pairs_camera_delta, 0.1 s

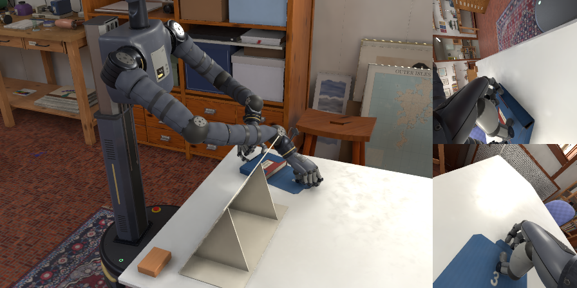R 334 154 1636, 15 91 39, 78 14 -62, 12, tips 17 28 106, 17 66 108, 6 43 74, -10 40 66, -21 39 60. L 155 52 1781, 48 87 -13, 84 -41 36, 38, tips 13 -10 115, 15 -84 116, 6 -43 74, -10 -40 66, -21 -40 60. Base. Camera 1666, -4 -88 -47

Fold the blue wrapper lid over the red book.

R: position x=+0 y=+1 z=+1 rotation rx=-1.7 ry=+1.2 rz=-2.2 grip=-2 thumb thumb_x=+0 thumb_y=+0 thumb_z=+0 index index_x=+0 index_y=-4 index_z=-2 middle middle_x=+0 middle_y=+0 middle_z=+1 ring ring_x=+1 ring_y=+0 ring_z=+0 little little_x=+0 little_y=+0 little_z=+0 | L: position x=+0 y=+8 z=+4 rotation rx=+0.1 ry=-0.6 rz=+1.0 grip=-15 thumb thumb_x=+7 thumb_y=-3 thumb_z=+1 index index_x=-1 index_y=+0 index_z=+0 middle middle_x=+0 middle_y=-1 middle_z=+0 ring ring_x=+0 ring_y=+0 ring_z=+0 little little_x=+0 little_y=+0 little_z=+1 | base forward=+0 left=+0 turn_left=+0.0
